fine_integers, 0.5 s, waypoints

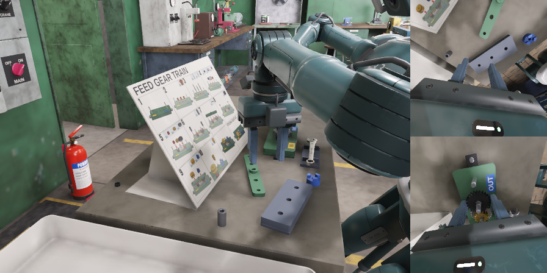R 314 -178 915, 0 0 -100, -100 -5 0, 52. L 320 230 987, 0 0 -100, -89 -46 0, 46. Base. Camera 260 812 1274, 29 -88 -39, -95 -30 -2
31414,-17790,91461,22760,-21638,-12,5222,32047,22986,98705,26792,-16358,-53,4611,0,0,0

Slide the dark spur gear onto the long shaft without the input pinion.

31398,-17783,91468,22766,-21642,-4,6722,32033,22993,98745,26794,-16359,-44,4611,2,-8,-1
